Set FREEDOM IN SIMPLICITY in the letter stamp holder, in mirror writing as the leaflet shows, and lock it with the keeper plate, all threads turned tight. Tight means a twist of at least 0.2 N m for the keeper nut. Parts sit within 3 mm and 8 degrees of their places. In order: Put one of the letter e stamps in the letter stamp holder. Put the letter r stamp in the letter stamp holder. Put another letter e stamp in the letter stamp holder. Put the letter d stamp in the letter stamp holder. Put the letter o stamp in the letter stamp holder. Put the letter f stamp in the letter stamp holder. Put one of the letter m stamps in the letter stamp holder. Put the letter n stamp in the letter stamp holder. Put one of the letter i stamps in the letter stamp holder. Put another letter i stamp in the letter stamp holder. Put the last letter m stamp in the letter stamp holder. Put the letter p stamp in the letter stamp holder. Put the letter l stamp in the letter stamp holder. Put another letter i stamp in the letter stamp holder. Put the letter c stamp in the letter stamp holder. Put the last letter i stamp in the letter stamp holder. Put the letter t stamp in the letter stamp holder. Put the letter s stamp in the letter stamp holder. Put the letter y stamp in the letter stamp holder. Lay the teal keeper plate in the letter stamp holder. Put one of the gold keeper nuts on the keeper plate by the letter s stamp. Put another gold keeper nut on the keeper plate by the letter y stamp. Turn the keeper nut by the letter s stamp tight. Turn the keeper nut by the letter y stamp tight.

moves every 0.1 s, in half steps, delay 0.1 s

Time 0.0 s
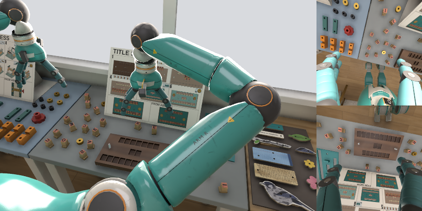C539 R493613381500600501400500502126t500425646i512574647m488574647e549568333 L402606406500600500600500497126t500575645i512426647m488426647e342560363

hold
B501498498
B503493493
B505485486
B507478479
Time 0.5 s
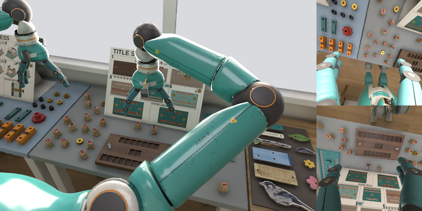C539 R496613381500600501400500503126t500425646i512574647m488574647e551568332 L405606407500600500600500496126t500575645i512426647m488426647e344560364

B509473474
B510470470
B511468469
B511467468
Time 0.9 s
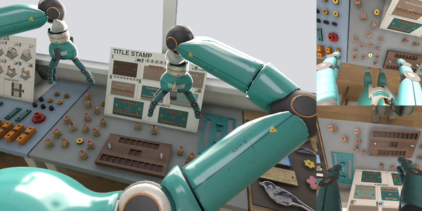C539 R520613378500600501401500513126t500425646i512574647m488574647e571568324 L433606412500600500599500486126t500575645i512426647m488426647e369560376

B511468469
B510471472
B508476476
B506482482
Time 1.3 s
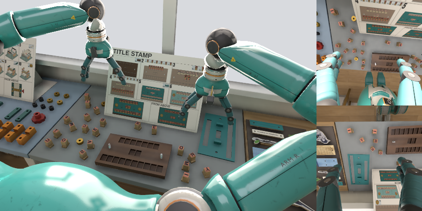C539 R543613373500600501402500521126t500425646i512574647m488574647e588568315 L459606415500600500597500477126t500575645i512426647m488426647e391560385

B504488489
B502495495
hold
hold
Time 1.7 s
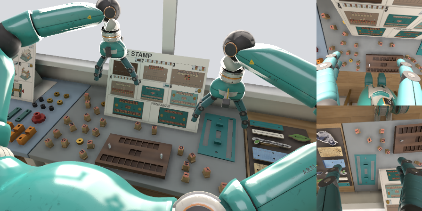C539 R548613372500600501403500523126t500425646i512574647m488574647e592568312 L465606415500600500597500475126t500575645i512426647m488426647e397560386

hold
hold
hold
hold
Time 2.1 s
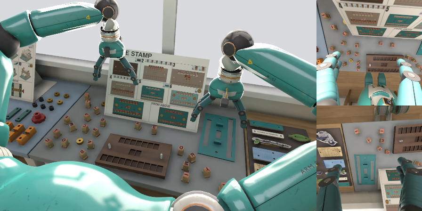C539 R547613372500600501403500523126t500425646i512574647m488574647e592568312 L464606415500600500597500475126t500575645i512426647m488426647e396560386

hold
R495514511500472500500t500508500i500492500m500492500 L487528494500514500500t500492500i500509500m500509500
R491530524500446500500t500512500i500488500m500488500 L471558486500530500500t500488500i500512500m500512500
R485532537500436500500t500511500i500489500m500489500 L450574479500538500500t500489500i500511500m500511500
R480528546500436500500t500509499i500490499m500490499 L434574471500542500500t500491499i500511499m500511499
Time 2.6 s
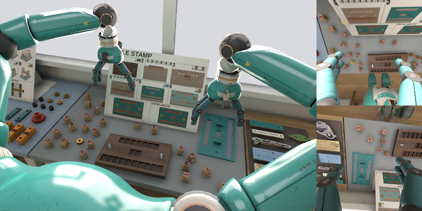C539 R546617375500600500400500497113t500434646i512564647m488564647e591570317 L460614413500600500592500461113t500566646i512436647m488436647e388565387

R476530551500436500500t500507500i500489500m500489500 L428578466500542500500t500493500i500511500m500511500
R476532555500436500500t500506500i500489500m500489500e477506553 L431582467500538500500t500494500i500511500m500511500e425532482
R475534557500436500500t500506500i500488500m500488500 L440588472500536500500t500494500i500512500m500512500e440528482
R476536555502436501500t500507500i500489500m500489500 L453590478499532502500t500493500i500512500m500512500
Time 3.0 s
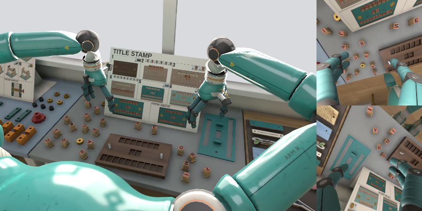C539 R541624387500600500413500450092t500443646i512552647m488552647e586572329 L445632406500600501576500435092t500557646i512448647m488448647e372572383

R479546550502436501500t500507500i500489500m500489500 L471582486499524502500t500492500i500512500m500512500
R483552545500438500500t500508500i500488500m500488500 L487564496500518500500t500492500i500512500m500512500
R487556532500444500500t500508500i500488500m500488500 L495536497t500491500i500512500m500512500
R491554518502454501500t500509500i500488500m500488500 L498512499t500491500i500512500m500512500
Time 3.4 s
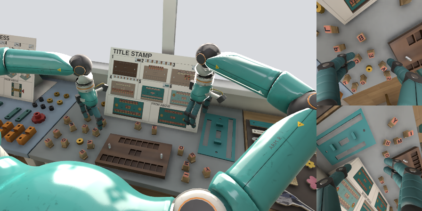C539 R537633396500600499441499419073t500450646i512540647m488540647e582577337 L440647404500600500565500424072t500550646i512461647m488461647e368578383

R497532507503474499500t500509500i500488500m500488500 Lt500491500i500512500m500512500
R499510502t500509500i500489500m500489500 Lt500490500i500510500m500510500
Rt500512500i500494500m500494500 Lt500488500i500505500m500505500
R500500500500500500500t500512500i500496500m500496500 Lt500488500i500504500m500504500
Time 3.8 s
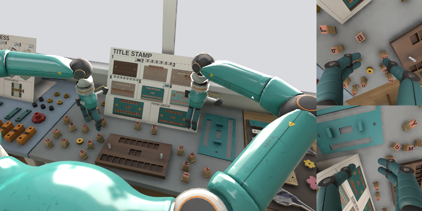C539 R535640399500600500461500408046t500462646i512525647m488525647e582580339 L439649404500600500564500423045t500537646i512475647m488475647e368578383

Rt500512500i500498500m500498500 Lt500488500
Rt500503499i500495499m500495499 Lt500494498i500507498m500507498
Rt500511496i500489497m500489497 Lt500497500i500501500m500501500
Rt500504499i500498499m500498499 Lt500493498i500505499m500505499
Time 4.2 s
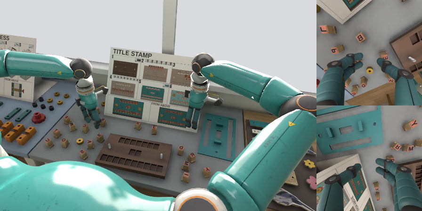C539 R535640399500600500461500408031t500473645i512521646m488521646e582580339 L439649404500600500564500423028t500525645i512480646m488480646e368578383

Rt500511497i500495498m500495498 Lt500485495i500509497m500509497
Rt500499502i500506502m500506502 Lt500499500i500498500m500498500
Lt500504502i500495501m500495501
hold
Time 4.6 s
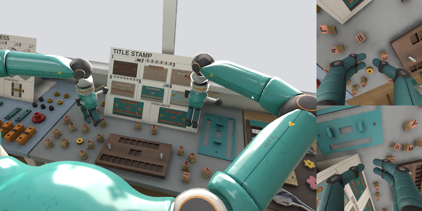C539 R535640399500600500461500408021t500480644i512518646m488518646e582580339 L439649404500600500564500423017t500518643i512483645m488483645e368578383

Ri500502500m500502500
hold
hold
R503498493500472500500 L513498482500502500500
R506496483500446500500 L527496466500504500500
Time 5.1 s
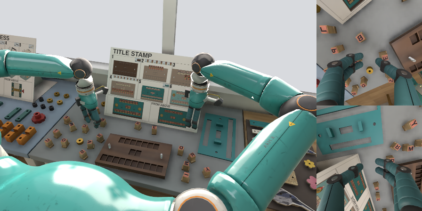C539 R535640399500600500463500407027t500477646i512522646m488522646e582580339 L440649403500600500564500423027t500523646i512478646m488478646e369578384

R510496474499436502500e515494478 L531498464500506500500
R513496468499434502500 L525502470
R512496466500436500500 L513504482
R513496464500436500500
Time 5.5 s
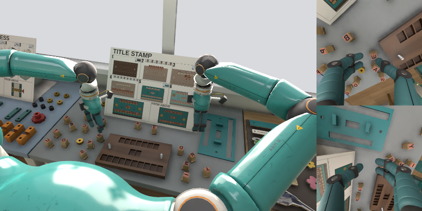C539 R537639393500600500505500400027t500477646i512522646m488522646e585580335 L445648397500600501562501421027t500523646i512478646m488478646e372578385

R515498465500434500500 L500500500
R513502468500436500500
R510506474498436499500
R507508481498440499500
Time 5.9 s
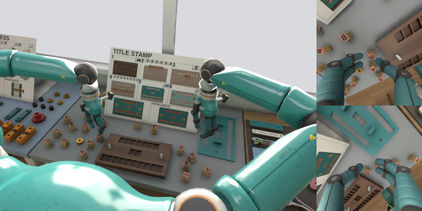C539 R541639385500600501557500418027t500477646i512522646m488522646e590581328 L446649396500600500562500421027t500523646i512478646m488478646e372578386

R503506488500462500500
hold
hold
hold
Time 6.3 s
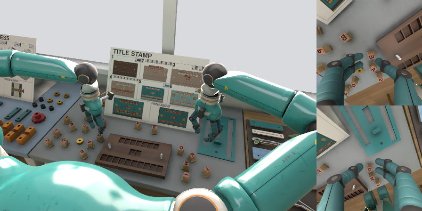C539 R541640383500600501574500433027t500477646i512522646m488522646e591582326 L446649396500600500562500421027t500523646i512478646m488478646e372578386

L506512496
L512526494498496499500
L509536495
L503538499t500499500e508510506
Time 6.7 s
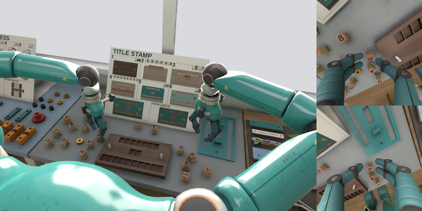C539 R541640383500600500574500433027t500477646i512522646m488522646e591582326 L447651395500600500563500422027t500523646i512478646m488478646e374579387

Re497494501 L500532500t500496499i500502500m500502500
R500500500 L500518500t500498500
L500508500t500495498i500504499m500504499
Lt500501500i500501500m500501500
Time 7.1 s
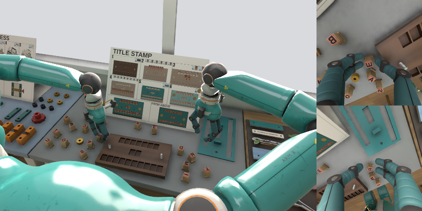C539 R541640383500600500574500433027t500477646i512522646m488522646e591581326 L447658395500600499563499422023t500521645i512480646m488480646e375581388

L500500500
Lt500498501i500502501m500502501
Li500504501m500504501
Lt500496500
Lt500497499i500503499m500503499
